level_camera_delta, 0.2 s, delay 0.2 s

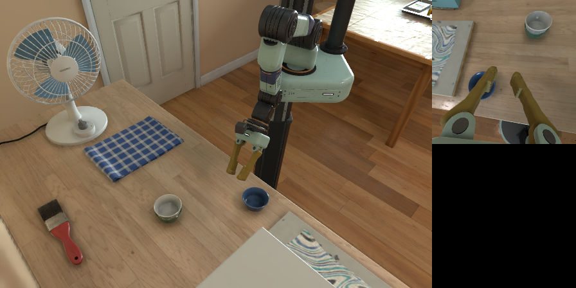R 64 655 589, -38 71 -58, -61 28 74, 28. Camera 747, 1 68 73, 100 -1 0

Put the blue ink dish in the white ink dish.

R527516499501490500500
